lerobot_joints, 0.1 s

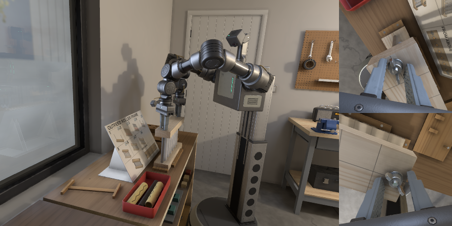R joints 106 11 -107 117 -70 7 10, 427 -78 244, 0 0 -100, 10 -100 0, 35. L joints 110 20 -126 89 -62 19 -2, 582 213 244, 0 0 -100, 36 -93 0, 27. Torso joints 824. Camera 795 1215 545, -23 -95 -21, -97 22 6
{"right_j1.pos": 105.9, "right_j2.pos": 10.7, "right_j3.pos": -107.4, "right_j4.pos": 117.3, "right_j5.pos": -70.3, "right_j6.pos": 7.4, "right_j7.pos": 9.9, "right_grip.pos": 32, "left_j1.pos": 110.3, "left_j2.pos": 20.2, "left_j3.pos": -125.7, "left_j4.pos": 88.7, "left_j5.pos": -61.9, "left_j6.pos": 19.5, "left_j7.pos": -1.7, "left_grip.pos": 25, "t1.pos": 823.7}

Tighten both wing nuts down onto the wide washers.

{"right_j1.pos": 105.9, "right_j2.pos": 10.7, "right_j3.pos": -107.4, "right_j4.pos": 117.3, "right_j5.pos": -70.3, "right_j6.pos": 7.4, "right_j7.pos": 9.9, "right_grip.pos": 36, "left_j1.pos": 110.3, "left_j2.pos": 20.2, "left_j3.pos": -125.8, "left_j4.pos": 88.7, "left_j5.pos": -61.8, "left_j6.pos": 19.5, "left_j7.pos": -1.8, "left_grip.pos": 39, "t1.pos": 823.7}
